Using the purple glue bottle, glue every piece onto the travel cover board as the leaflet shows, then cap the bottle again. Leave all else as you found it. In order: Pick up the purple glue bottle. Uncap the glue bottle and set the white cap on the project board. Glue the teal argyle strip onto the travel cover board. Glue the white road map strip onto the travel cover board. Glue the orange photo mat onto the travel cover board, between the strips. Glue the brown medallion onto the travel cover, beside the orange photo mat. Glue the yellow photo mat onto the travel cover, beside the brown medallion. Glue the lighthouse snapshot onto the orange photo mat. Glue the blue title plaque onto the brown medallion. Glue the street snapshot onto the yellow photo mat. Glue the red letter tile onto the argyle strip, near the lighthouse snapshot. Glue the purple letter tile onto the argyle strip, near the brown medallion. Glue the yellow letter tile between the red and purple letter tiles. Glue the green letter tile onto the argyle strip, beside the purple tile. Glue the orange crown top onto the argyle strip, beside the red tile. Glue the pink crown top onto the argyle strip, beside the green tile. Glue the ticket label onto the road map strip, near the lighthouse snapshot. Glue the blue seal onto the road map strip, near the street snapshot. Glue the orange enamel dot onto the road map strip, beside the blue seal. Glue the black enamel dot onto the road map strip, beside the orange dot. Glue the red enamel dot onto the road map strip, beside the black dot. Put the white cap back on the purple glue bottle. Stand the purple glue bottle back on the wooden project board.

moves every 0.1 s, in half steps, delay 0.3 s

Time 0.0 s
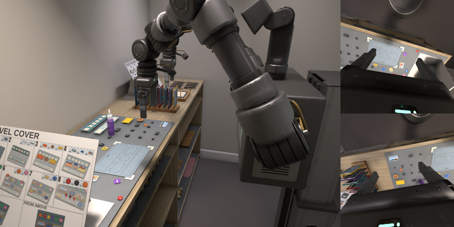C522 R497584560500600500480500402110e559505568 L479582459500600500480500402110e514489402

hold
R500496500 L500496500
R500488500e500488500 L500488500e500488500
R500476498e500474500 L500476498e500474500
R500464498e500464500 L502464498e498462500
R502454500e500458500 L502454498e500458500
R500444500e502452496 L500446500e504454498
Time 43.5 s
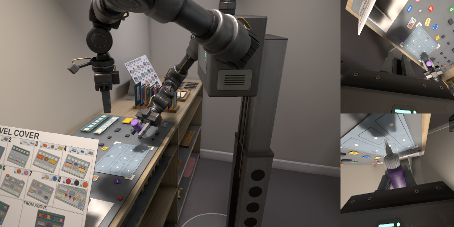C522 R459620496449545426585511449032e499592614 L449571434500600501480499598024e482483385

R457448583549472579500
R459448581550474577500
R459448581552476577500
R459450581554480575500
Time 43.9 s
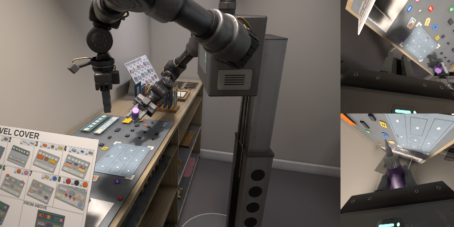C522 R450608514441538429568572483032e499579629 L449571434500600501481499598024e481483385

R457448583556480575500
R457450583558482573500
R459450583560484573500
R459448583562486574500e526444542
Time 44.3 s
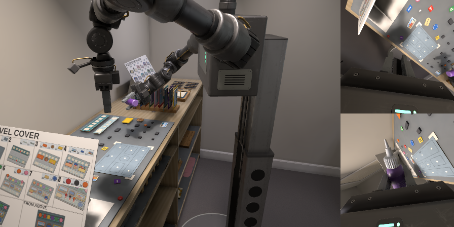C522 R442598529434532432526595520032e504568641 L449571434500600501480499598024e481483385

R459448583564486572500
R459450583564488570500
R458450585566490570500
R459448583566492568500
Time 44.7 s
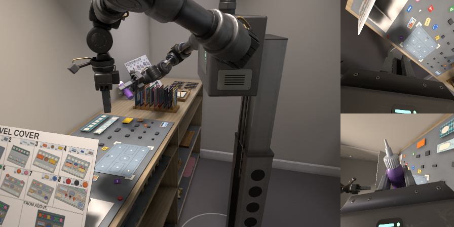C522 R433587547427524436472575560032e510556650 L449571434500600501480499598024e481483385

R463452577563494562500
R476468550541498540500
R490488517515500515500
hold
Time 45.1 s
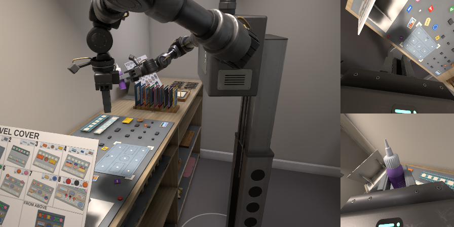C522 R424576565421516441443517580032e516547656 L449571434500600501480499598024e481483385

hold
R502500498
hold
B500500498
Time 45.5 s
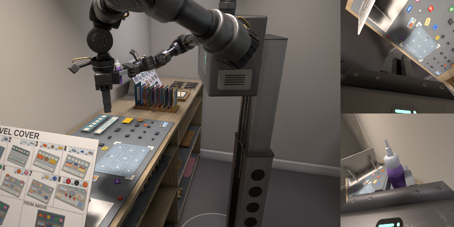C522 R422574569420514442441500581032e517546656 L449571434500600501480499598024e482483385

B500500491
B500500480
B500500470
R502500504 L500498504 B500500460
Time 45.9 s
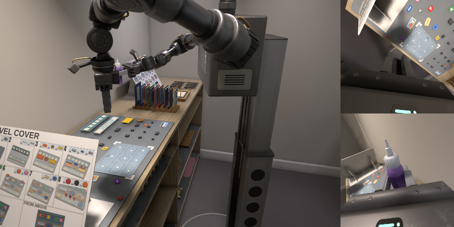C522 R423574570419514442442500581032e519546657 L449571434500600501481499598024e480483385

B500500451
R502500504 B500500443
L500500502 B500500436
B500500431
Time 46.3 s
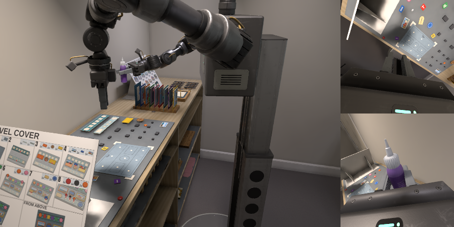C522 R430574584414514451450500587032e536546661 L442571446500600501491499600024e467483396

B500500427
R502500500 B500500422
B500500420
B500500419
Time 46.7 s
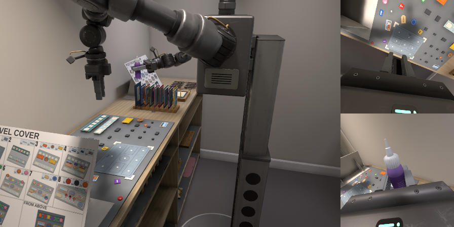C522 R448574609406514468468500595032e569546663 L433571472501600501511499599024e447483419

R502498500 B500500421
L502500500 B500500424
B500500428
L500500498 B500500430
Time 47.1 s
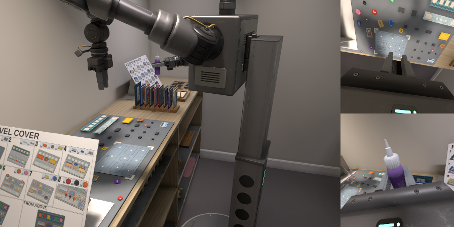C522 R477574634401514492492500600032e608546658 L429571505501600500534499594024e430483450

B500500437
L500498498500500502500 B500500446
R498500498 B500500453
B500500462
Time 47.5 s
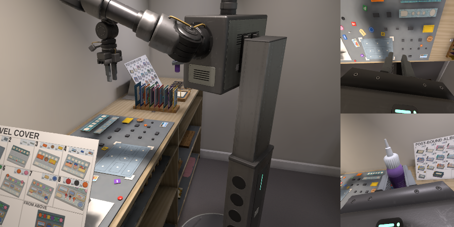C522 R507574650402514513514500599032e639546645 L433571534501600500554499584024e422483479

B500500472
R496498498 L498500496 B500500482
hold
R496498498
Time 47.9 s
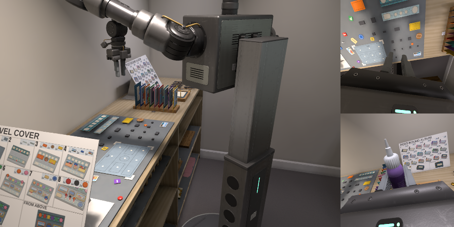C522 R527574656404514526527500596032e655546636 L438571551500600500564500577024e420483496

L498502498
hold
L500500500
hold
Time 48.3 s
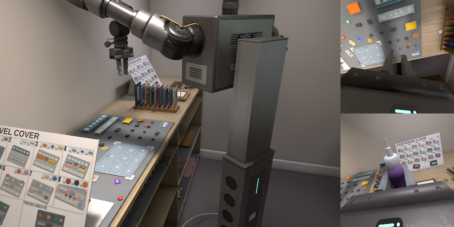C522 R530574657405514528529500596032e656546635 L439571553500600500566500575024e419483498

hold
hold
L473534510500468500508
L446568521500436500515
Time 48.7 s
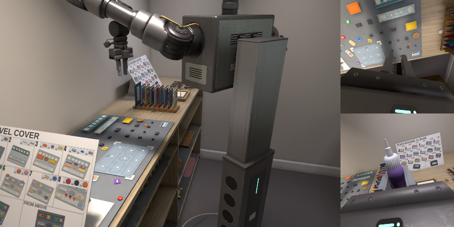C522 R530574657405514528529500596032e656546635 L439571553500600500566500575024e419483498

L433584528500422500500
L431584528500420500518
L433582526500420500500e490556525
L435580527500422500508
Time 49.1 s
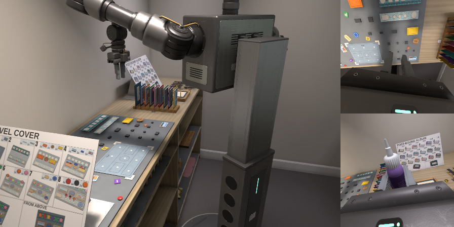C522 R530574657405514528529500596032e656546635 L432580556500600500541500591035e417492501

L435580527500422502500
L435580527502422502507
L435582528502422502500
L433582528500420502507
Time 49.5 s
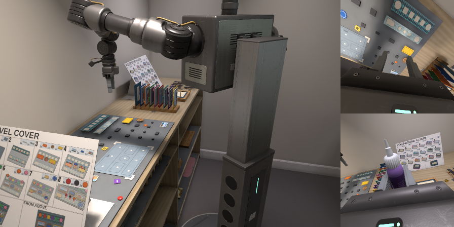C522 R530574657405514528529500596032e656546635 L418597562501600499484501599054e415505508

L433582528500420502500
L435582527502420502500
L435582527502420502500
L440576525500428502500e548578572
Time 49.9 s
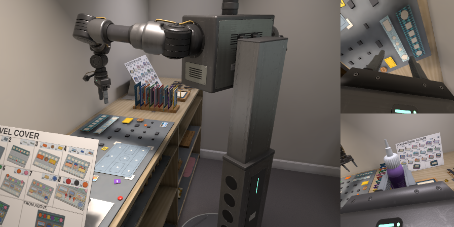C522 R529574657405514528529500596032e656546635 L404615568501600499432501574068e417520516

L462548517500454500500e539550554
L485514509502484502500
L498500502
hold
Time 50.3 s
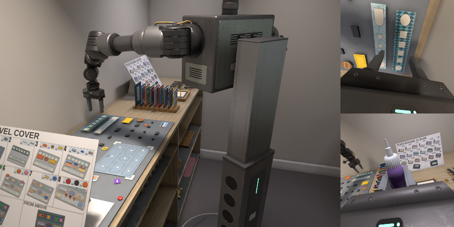C522 R529574657405514528529500596032e656546635 L391631573501600499404501529068e425535529

L500506498
L498542500
L500574500
L500566500
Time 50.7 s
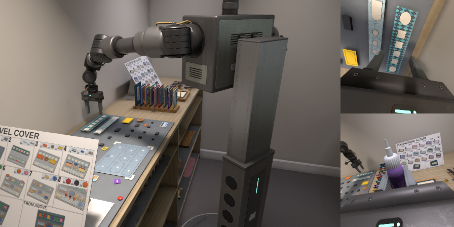C522 R530574657405514528529500596032e656546635 L391632573500600500403500526068e424536528

L500538500
L500516498
L500508498
hold
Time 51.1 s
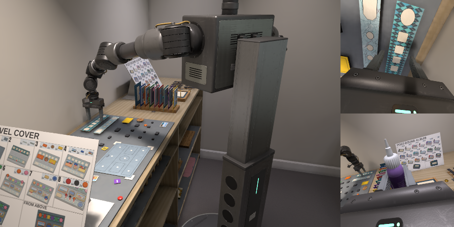C522 R529574657405514528529500596032e656546635 L390644574500600500403500526068e430547533

hold
hold
L500500500500500500484
hold
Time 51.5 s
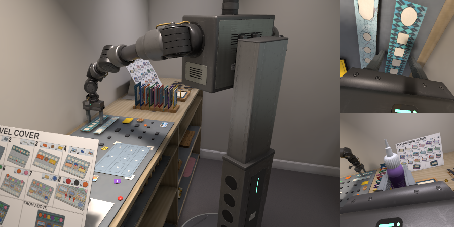C522 R530574657405514528529500596032e656546635 L390645573500600500403500526068e431548533

hold
hold
hold
L500498500500500500495
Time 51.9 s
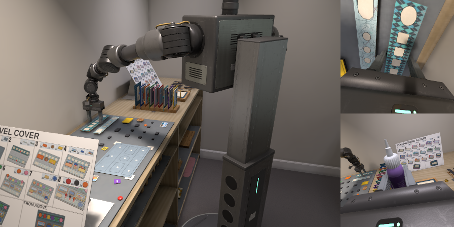C522 R530574657405514528529500596032e656546635 L390645574500600500403500526055e431548534

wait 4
L500500500
L498500502
hold
L500500502
hold
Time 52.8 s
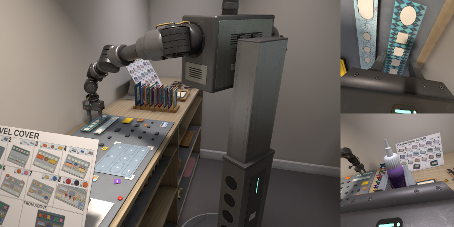C522 R530574657405514528529500596032e656546635 L390645574500600500403500526055e432548534

hold
L505464484
L515432467
L529438438
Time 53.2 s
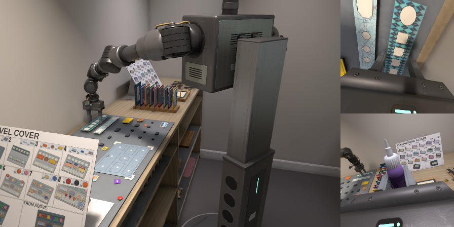C522 R530574657405514528529500596032e656546635 L390645574500600500403500526055e432549535

L546474408e431458372
L551490394
L553496394
L555500394
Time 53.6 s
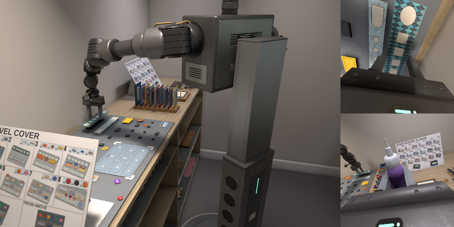C522 R530574657405514528529500596032e656546635 L395636565499600500403499526055e416536512

L555500394
L554500392
L553500394
L554500392
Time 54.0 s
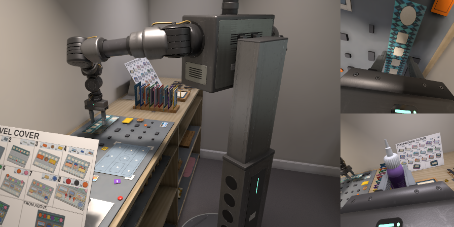C522 R530574657405514528529500596032e656546635 L406635542499600500403499526055e409534487

L554500392
L554500392
L553500396
L553502396e522490410
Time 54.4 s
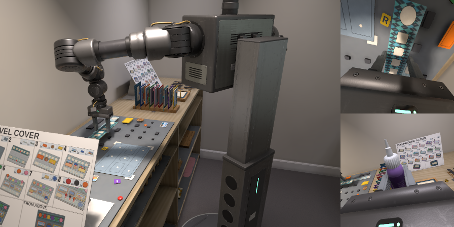C522 R530574657405514528529500596032e656546635 L417635520499600501403499526055e410534465

L551506398
L541524419
L527542444
L512532473
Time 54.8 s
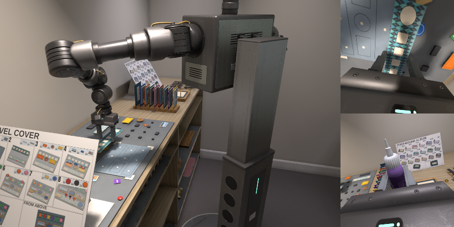C522 R530574657405514528529500596032e656546635 L428635497499600500403499526055e414533445

L503512492
hold
hold
L502514496
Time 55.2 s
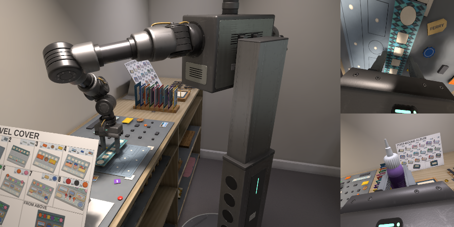C522 R530574657405514528529500596032e656546635 L433641487500600500403500526055e416534440

L503526494
L501526494
L498516498
L500508500
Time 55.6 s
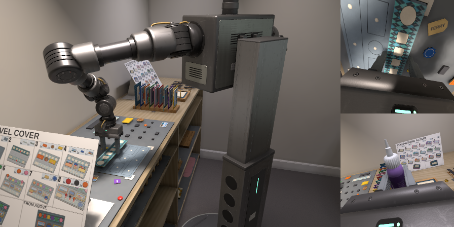C522 R530574657405514528529500596032e656546635 L433643487500600500403500526055e416536441

L502504500500500500510
L502502500500500500507
hold
hold
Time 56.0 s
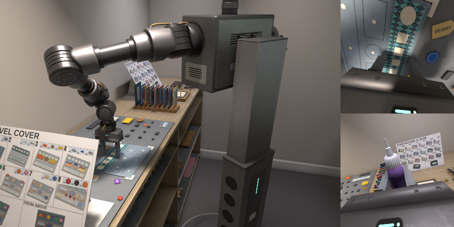C522 R530574657405514528529500596032e656546635 L433647486500600500403500526055e416537441

hold
hold
hold
hold
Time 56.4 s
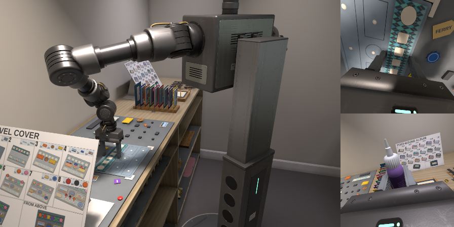C522 R530574657405514528529500596032e656546635 L433647486500600500403500526062e416537441

R500494500 L498496502
R500482500e500482500 L498484502e498480504
R500464500e500464500 L500466500e498462504
R500452500e500454500 L502454498e500454502
R502454498e500456500 L502452500e500456500
R500458498e500460500 L500458500e500458500
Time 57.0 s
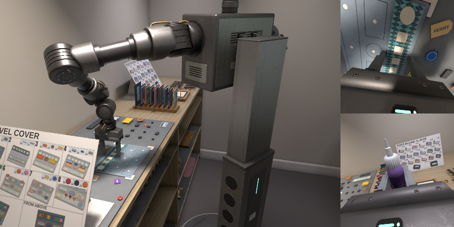C522 R529570657405514528529500596032e656542635 L433643486500600500403500526062e416533442

R500474500e498472500 L500474500e500472504
hold
hold
hold
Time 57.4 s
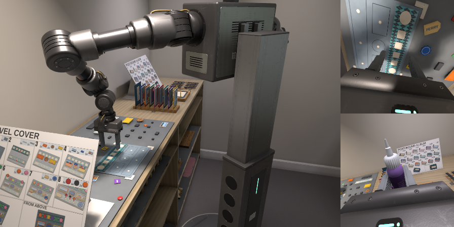C522 R530561657405514528529500596032e656534635 L433634486500600500403500526062e416524442

hold
hold
B500500504
R500498500 B500500517
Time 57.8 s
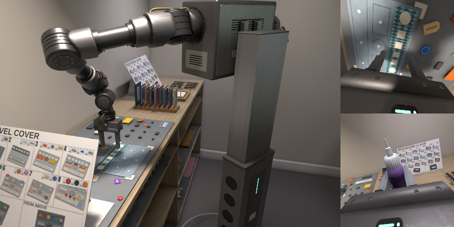C522 R530562657405514528529500596032e656534635 L433634486500600500403500526062e416524442

B500500532
R496498498 L498502496 B500500539
B500500534
B500500518
